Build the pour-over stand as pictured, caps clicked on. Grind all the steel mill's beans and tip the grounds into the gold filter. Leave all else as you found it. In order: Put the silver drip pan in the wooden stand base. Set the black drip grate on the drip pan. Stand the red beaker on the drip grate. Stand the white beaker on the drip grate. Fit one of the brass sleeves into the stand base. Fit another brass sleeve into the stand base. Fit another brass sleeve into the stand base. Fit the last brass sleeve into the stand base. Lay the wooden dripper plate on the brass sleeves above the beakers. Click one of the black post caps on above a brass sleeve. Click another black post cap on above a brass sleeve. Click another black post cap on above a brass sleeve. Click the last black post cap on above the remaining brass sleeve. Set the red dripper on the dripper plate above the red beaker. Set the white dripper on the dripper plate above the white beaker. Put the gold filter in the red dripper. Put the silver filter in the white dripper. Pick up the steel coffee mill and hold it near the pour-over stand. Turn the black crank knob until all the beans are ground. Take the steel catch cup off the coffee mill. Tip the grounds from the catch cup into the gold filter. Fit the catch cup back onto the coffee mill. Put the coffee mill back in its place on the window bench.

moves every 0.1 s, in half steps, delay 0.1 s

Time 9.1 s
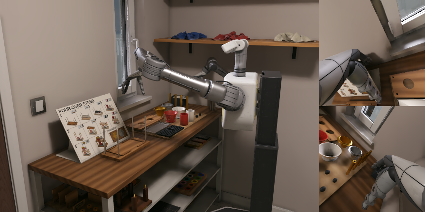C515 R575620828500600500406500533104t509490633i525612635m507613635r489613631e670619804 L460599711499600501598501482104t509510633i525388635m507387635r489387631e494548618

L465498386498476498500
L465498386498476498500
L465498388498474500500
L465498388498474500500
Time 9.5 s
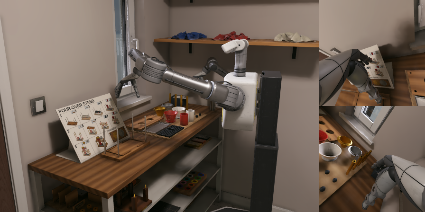C515 R575620828500600500406500533104t509490633i525612635m507613635r489613631e670619804 L452599687500600500600500500104t509510633i525388635m507387635r489387631e495548601

L467498389498476500500
L465500388500476500500
L465500386500474500500
L465498386500476500500
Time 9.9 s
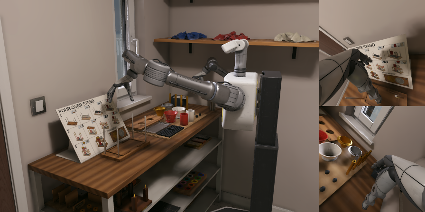C515 R575620828500600500406500533104t509490633i525612635m507613635r489613631e670619804 L446599667500600500599500516104t509510633i525388635m507387635r489387631e498548589

L465498388498478500500
L465498388498478500500
L467498391500478500500
L467498391500480500500
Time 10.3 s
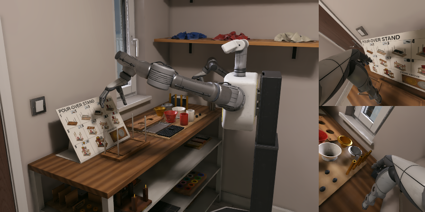C515 R575620828500600500406500533104t509490633i525612635m507613635r489613631e670619804 L437599641500600500594500534104t509510633i525388635m507387635r489387631e504550572

L471500401498484500500
L476500419498488500500
L484498442500492502500
L491498462
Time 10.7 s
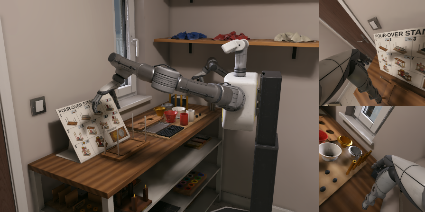C515 R575620828500600500406500533104t509490633i525612635m507613635r489613631e670619804 L432599625501600500591499542104t509510633i525388635m507387635r489387631e507551566

L496498479500498500500
L498498489
hold
L502500498
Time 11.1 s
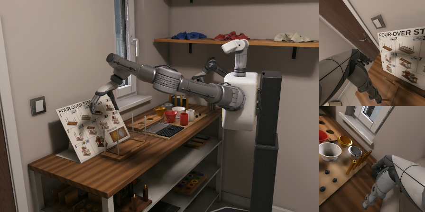C515 R575620828500600500406500533104t509490633i525612635m507613635r489613631e670619804 L431599621501600500590499543104t509510633i525388635m507387635r489387631e508551563

hold
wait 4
L503496496
hold
hold
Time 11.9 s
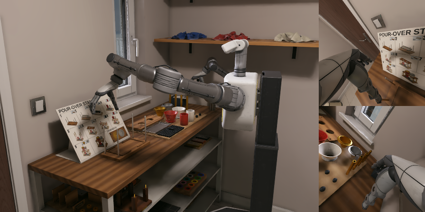C515 R575620828500600500406500533104t509490633i525612635m507613635r489613631e670619804 L431599621500600500590500543104t509510633i525388635m507387635r489387631e509551563

hold
B500501500
B498507500
B495517500
B492529499
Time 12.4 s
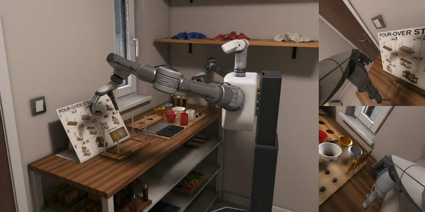C515 R575621827500600499406500533104t509490633i525612635m507613635r489613631e670619801 L431598620500600500590500543104t509510633i525388635m507387635r489387631e508551560

B489540499
B487549499
B485557498
B484562498
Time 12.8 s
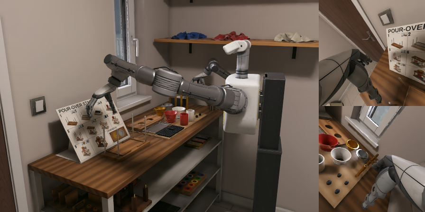C515 R574620807500600500406500533104t509490633i525612635m507613635r489613631e669619781 L430599601500600500590500543104t509510633i525388635m507387635r489387631e507551540

B483565498
B482565499
B483563498
B484559498
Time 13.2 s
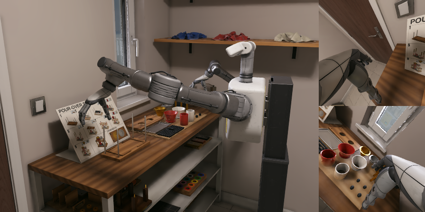C515 R572620780500600500406500534104t509490633i525612635m507613635r489613631e667619752 L427599574500600500591500542104t509510633i525388635m507387635r489387631e504551513

B486553499
B488545499
B491535499
B494523499
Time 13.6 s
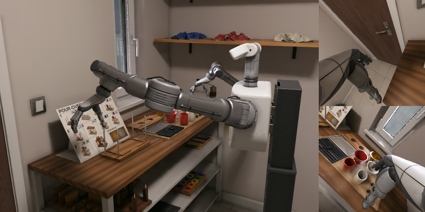C515 R571620757500600500406500534104t509490633i525612635m507613635r489613631e666619732 L425599553501600500591499542104t509510633i525388635m507387635r489387631e501551493

B497511500
L505496507
hold
hold
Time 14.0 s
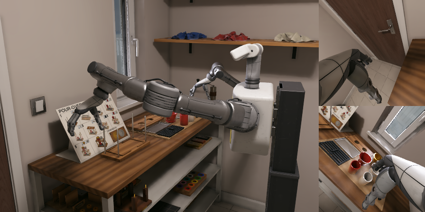C515 R571620754500600500406500534104t509490633i525612635m507613635r489613631e666619729 L425599549500600500591500542104t509510633i525388635m507387635r489387631e501551490

hold
hold
hold
hold
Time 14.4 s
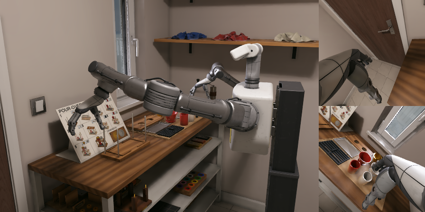C515 R571620754500600500406500534104t509490633i525612635m507613635r489613631e666619729 L425599549500600500591500542104t509510633i525388635m507387635r489387631e501551490

hold
R502496498 L502496498
R502486498e498488502 L503488496e497490504
R502472498e498472502 L503472496e497474504
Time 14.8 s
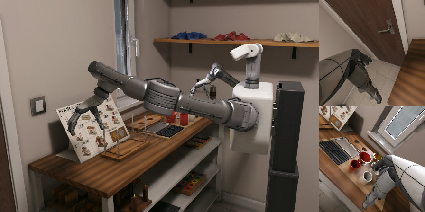C515 R571620754500600500406500534104t509490633i525612635m507613635r489613631e666618729 L425598549500600500591500542104t509510633i525388635m507387635r489387631e501551490

R502458498e498458502 L502458498e497462504
R503446496e497450504 L502448498e497456504
R501444496e495448505 L500446498e497454504
R500448498e497450504 L500448498e497454504
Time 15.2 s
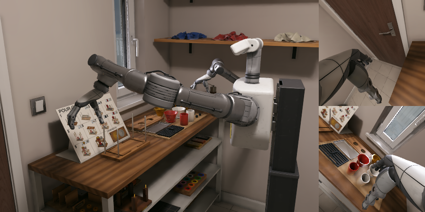C515 R571610754500600500406500534104t509490633i525612635m507613635r489613631e666609730 L425589549500600500591500542104t509510633i525388635m507387635r489387631e501541490

R500454498e498454502 L502454498e497456504
R502454498e498454502 L502454498e497456504
R502456498e498456502 L502456498e497458504
R502458498e498456502 L502456498e497460504
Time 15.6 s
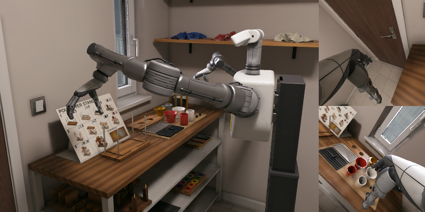C515 R571601754500600500406500534104t509490633i525612635m507613635r489613631e666599730 L425579549500600500591500542104t509510633i525388635m507387635r489387631e501532490

R502464498e500462500 L502466498e498462502
R502478498e500474498 L501480496e498472502
hold
hold
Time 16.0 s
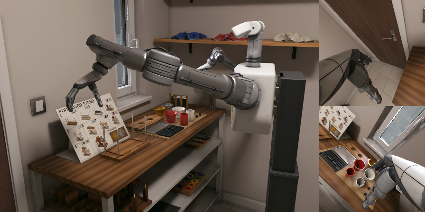C515 R571595754500600500406500534104t509490633i525612635m507613635r489613631e666594729 L425573549500600500591500542104t509510633i525388635m507387635r489387631e501526490

hold
hold
hold
hold
Rr499489501 L502498498
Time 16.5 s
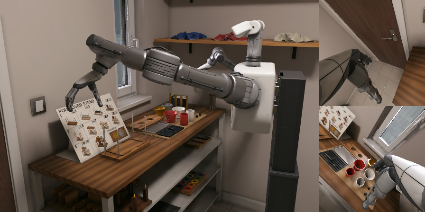C515 R571595754500600500406500534104t509490633i525612635m507613635r489613631e666594729 L425573549500600500591500542104t509510633i525388635m507387635r489387631e501526490

Rr499455493
Ri501500500r500437468
Rr501449444
Rr502478451
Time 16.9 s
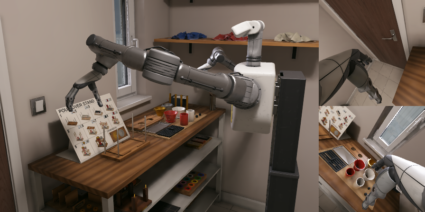C515 R571595754500600500406500534104t509490633i526612635m507613635r488547598e666594729 L425573549500600500591500542104t509510633i525388635m507387635r489387631e501526490

hold
Rr500500492
Rr500500498
Re510480502
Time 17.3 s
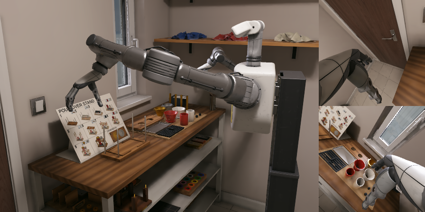C515 R571595754500600500406500534104t509490633i526612635m507613635r489543572e666594729 L425573549500600500591500542104t509510633i525388635m507387635r489387631e501526490

Re526454501
Re539434499
Re539430497
Re535428496
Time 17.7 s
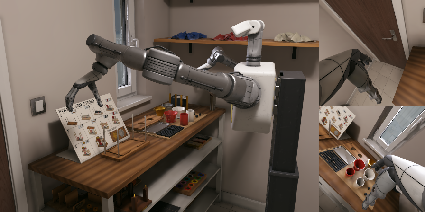C515 R571595754500600500406500534104t509490633i526612635m507613635r489543572e671586729 L425573549500600500591500542104t509510633i525388635m507387635r489387631e501526490

Re527428497
Re519438497
hold
hold
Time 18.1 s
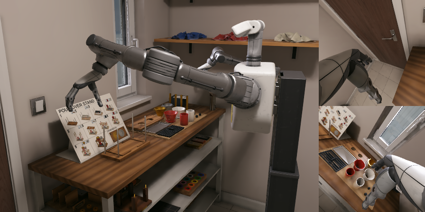C515 R571595754500600500406500534104t509490633i526612635m507613635r489543572e678571728 L425573549500600500591500542104t509510633i525388635m507387635r489387631e501526490

hold
hold
Re489526504
Re479552506
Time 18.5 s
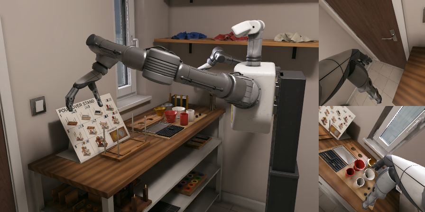C515 R571595754500600500406500534104t509490633i526612635m507613635r489543572e677573728 L425573549500600500591500542104t509510633i525388635m507387635r489387631e501526490

Re470564507
Re466566506
Re462566506
Re469546505
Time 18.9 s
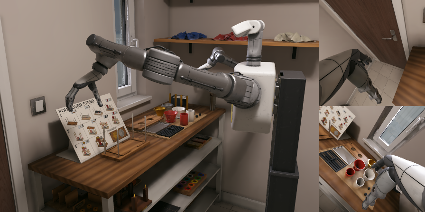C515 R571595754500600500406500534104t509490633i526612635m507613635r489543572e673584729 L425573549500600500591500542104t509510633i525388635m507387635r489387631e501526490

hold
R503498496
hold
hold
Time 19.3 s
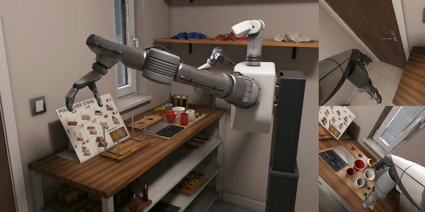C515 R571595754500600500406500534104t509490633i526612635m507613635r489543572e669590729 L425573549500600500591500542104t509510633i525388635m507387635r489387631e501526490

hold
R485510491t501505501i500496501m500497500
R466524484500502500500t501509501i500493501m500493500
R446538474500504498500t502511500i500490500m500490500
R433548468498506498500t502510500i500490500m500489500
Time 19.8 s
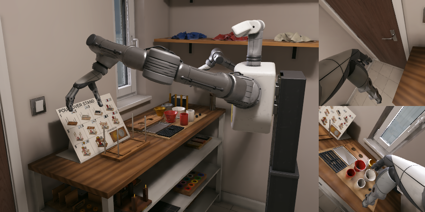C515 R566599752500600500406501535093t510497634i526606636m506607635r489543572e666589731 L425573549500600500591500542104t509510633i525388635m507387635r489387631e501526490

R423554462498508498500t502509500i500491499m500490500
R418558461498508498500t502509500i500491500m500490500e436502527
R416560461500508500500t502510500i500490500m500490500
R415560463500508500500t502511500i500490500m500489500
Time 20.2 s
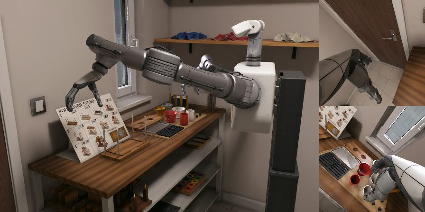C515 R550611745504600498408504540068t512509634i526593636m506594635r489543572e654589736 L425573549500600500591500542104t509510633i525388635m507387635r489387631e501526490

R418560461498508498500t502510500i500489500m500489500
R418560461498510498500t502509500i500489500m500489500
R416560461498510500500t501509500i500489500m500489500
R416558461498508500500t501509500i500490500m500489500
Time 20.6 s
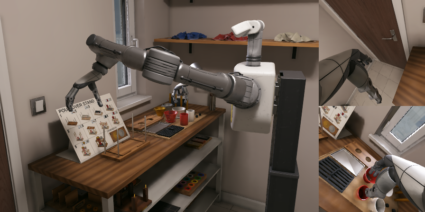C515 R535622738506600497411506545044t514521634i526581636m506581635r489543572e640593739 L425573549500600500591500542104t509510633i525388635m507387635r489387631e501526490

R416558461498508498500t501509500i500490500m500489500
R416560461498508498500t501509500i500494500m500495500
R418560461498508500500t501505501i500494500m500495500
R423556464500508500500t500503500m500496500
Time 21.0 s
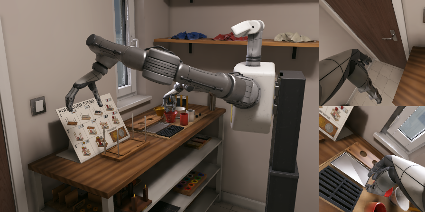C515 R514637729508600495415510551019t516533634i526568636m506568635r489543572e615608735 L424573549500600500591500542104t509510633i525388635m507387635r489387631e502526490

R437544468t500500499i500498500m500499500
R452534475500504500500t501507498i499496499m500497499r500500499
R468522484t500501500i500499500m500499500r501500500
R483514491t500501500i500498499m500498499
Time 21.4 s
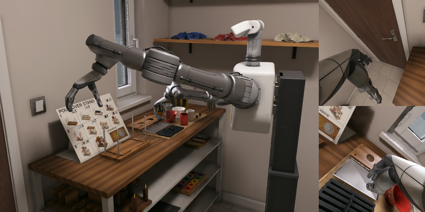C515 R502646723509599494417511554011t516537633i525563635m506565635r489543571e604613730 L424574549500600500591500542104t509510633i525388635m507387635r489387631e502526490

R493506495t500507498i499496498m500495498r500500498
R498502498t500500501i500501500m500501500r499500500
R500502500
R502504500r500500501
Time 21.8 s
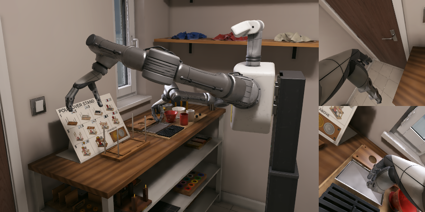C515 R500647722509599495417510554007t517539634i525562635m506563634r489543571e602614729 L425573549500600500591500542104t509510633i525388635m507387635r489387631e502526490

hold
R502500498i500501500
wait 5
R504496499
hold
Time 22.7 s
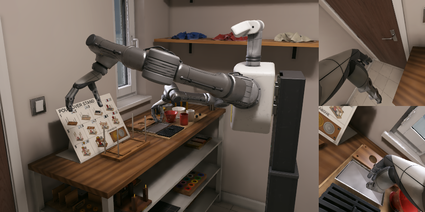C515 R500648722509599495417510554012t516537635i525565635m506565635r489543571e603615729 L424573549500600500591500542104t509510633i525388635m507387635r489387631e502526490

hold
hold
R509520495502500502500
R514540492505500507500
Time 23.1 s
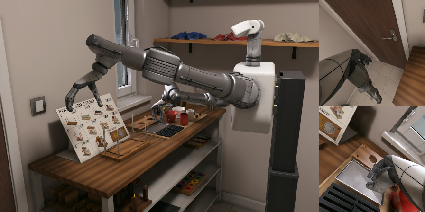C515 R500648722508600495417510554012t516537635i525565635m506565635r489543571e603615729 L424573549500600500591500542104t509510633i525388635m507387635r489387631e502526490

R514548492
R509544494501500504500
R516530491
R525512484
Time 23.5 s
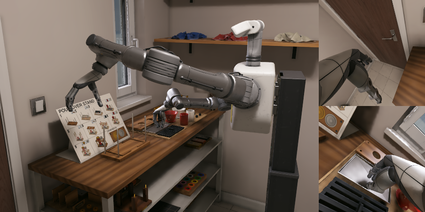C515 R503658721505600496416506554011t516537635i525565635m506565635r489543571e609620726 L424573549500600500591500542104t509510633i525388635m507387635r489387631e502526490

R534500480
R536498478
R529498483t500498500
R521496487
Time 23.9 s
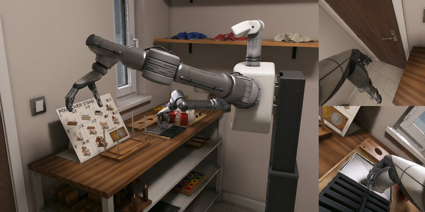C515 R509658717504600497416506555011t516538634i525565635m506565635r489543571e614622725 L425573549500600500591500542104t509510633i525388635m507387635r489387631e502526490

R507482497t500498500
R491470506t499496500i500502500m500502500
R473468517500500498500
R461476526499500496500t500499500
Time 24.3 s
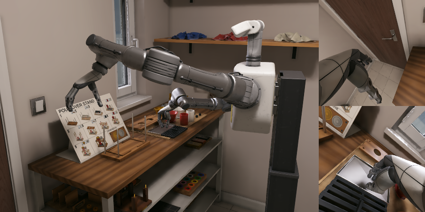C515 R507654718505600497416506555016t516534634i525566635m506567635r489543571e611620726 L425573549500600500591500542104t509510633i525388635m507387635r489387631e502526490

R452484532497500495500
R447490535497500495500
R456494531
R470496521498500498500
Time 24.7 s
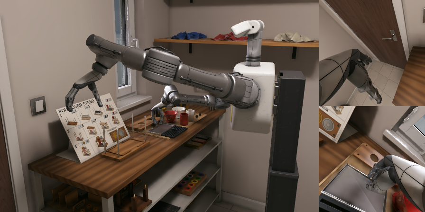C515 R497652724509599495417510554016t516534634i525567635m506567635r489543571e601616727 L424574549500600500591500542104t509510633i525388635m507387635r489387631e502526490

R486498510
hold
R502502500
hold
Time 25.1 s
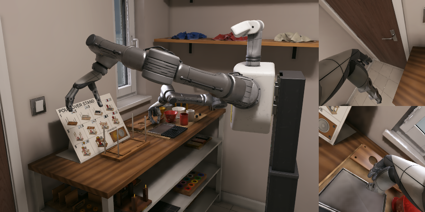C515 R495652726509599494417511554016t516534634i525567635m506567635r489543571e599616727 L425573549500600500591500542104t509510633i525388635m507387635r489387631e502526490

hold
hold
R502512498500498502500
R501524496500496502500
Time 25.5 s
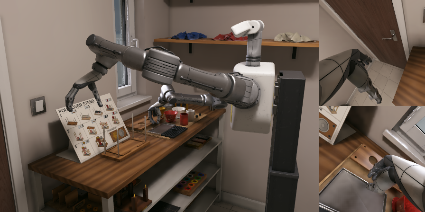C515 R495653726509599494416511554016t516534634i525567635m506567635r489543571e599616727 L424574549500600500591500542104t509510633i525388635m507387635r489387631e502526490

R503528496
R502524498
R502520500
R502514500
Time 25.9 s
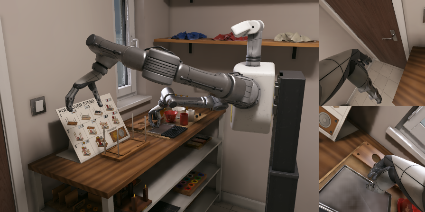C515 R495658725509599494416511553016t516534634i525567635m506567635r489543571e600618725 L424573549500600500591500542104t509510633i525388635m507387635r489387631e502526490

R502508500
hold
Rm501500501
Rt500502500i500499500
Rt501505500i500496500m500496500
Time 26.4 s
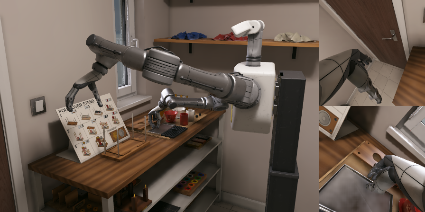C515 R494659725509599494416511553016t516534634i525567635m507567636r489543571e600619725 L425573549500600500591500542104t509510633i525388635m507387635r489387631e502526490

Ri500496500m500494500
Rt501506500i500495500m500494500
Rt501507500i500495500m500494500
Rt501508499i500495500m500494499
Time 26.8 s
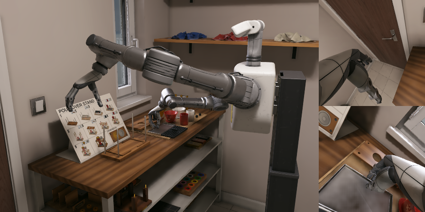C515 R495659725509599494416511553009t516536636i526561635m507560636r489543571e600619725 L425573549500600500591500542104t509510633i525388635m507387635r489387631e502526490

Rt502510499i500495500m500499499
Rt502514496i499496498m499494497
Rt504531486i497488494m498486492r500501498
Rt506543474i495480489m498478487r500500497
